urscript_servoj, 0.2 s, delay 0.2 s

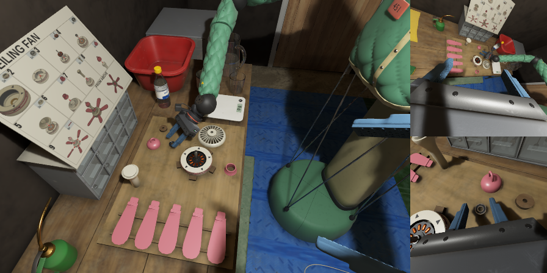R joints 71 31 -110 95 7 -41 -92, 840 -16 44, 71 32 -63, 42 -91 0, 48. L joints 14 62 26 120 -78 88 10, 602 505 598, 52 -61 -60, -49 -79 38, 110. Torso joints 797. Camera 745 593 792, -5 -63 -77, -100 9 -1
servoj([1.2366, 0.5433, -1.9164, 1.6610, 0.1289, -0.7194, -1.6020]) # right
rq_move(144) # right
servoj([0.2517, 1.0742, 0.4521, 2.0933, -1.3589, 1.5385, 0.1814]) # left
rq_move(0) # left
set_torso([0.797])

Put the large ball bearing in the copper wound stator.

servoj([1.2146, 0.5358, -1.9124, 1.6381, 0.1047, -0.7095, -1.5929]) # right
servoj([0.2512, 1.0739, 0.4530, 2.0937, -1.3589, 1.5387, 0.1815]) # left
